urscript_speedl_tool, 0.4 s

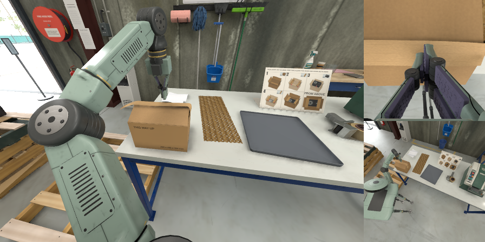R -79 208 504, 5 99 11, 99 -4 -12, 0. Base. Head -12 35. Camera 455, 0 57 82, 100 0 0

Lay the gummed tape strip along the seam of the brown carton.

speedl(in_tool([0.002, -0.003, 0.003, 0.00, 0.00, 0.00]), a=5)
rq_move(255)
set_base([0.000, 0.000, 0.000])
set_head([0.00, 0.00])
